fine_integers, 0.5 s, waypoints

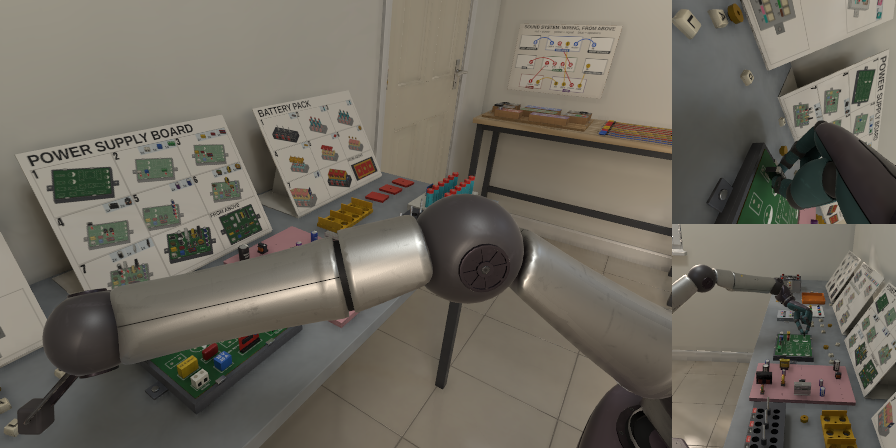R 673 337 827, 11 -59 -80, 99 5 10, 0, tips 15 39 124, 16 55 126, 7 45 63, -10 43 56, -22 42 51. Base. Camera 182 515 1251, 58 -68 -45, -76 -65 2
67350,33741,82676,18011,18375,-4823,0,1488,3882,12394,1607,5541,12564,668,4468,6270,-1044,4339,5562,-2218,4204,5086,0,0,0

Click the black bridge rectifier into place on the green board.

67409,33619,82206,18041,18231,-4879,0,1586,5099,11945,1819,4203,12067,666,4464,6250,-1064,4369,5535,-2179,4204,5099,-12,-12,1
